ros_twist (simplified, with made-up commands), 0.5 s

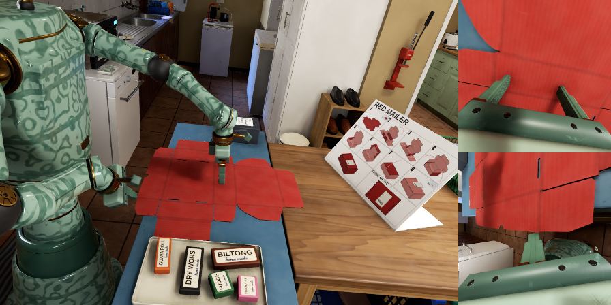R 314 -107 2, 33 57 -75, 24 -82 -51, 0. L 586 44 16, 8 0 -100, -1 -100 0, 95. Base. Camera 522 -878 628, 8 86 -50, 99 -2 12

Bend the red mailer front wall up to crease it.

right_twist: {linear: {x: 0.025, y: 0.025, z: 0.031}, angular: {x: 0.00, y: 0.10, z: 0.00}}
right_gripper: {position: 0.000}
left_twist: {linear: {x: 0.000, y: 0.000, z: -0.001}, angular: {x: 0.00, y: 0.00, z: 0.00}}
left_gripper: {position: 0.095}
cmd_vel: {linear: {x: 0.000, y: 0.000}, angular: {z: 0.000}}
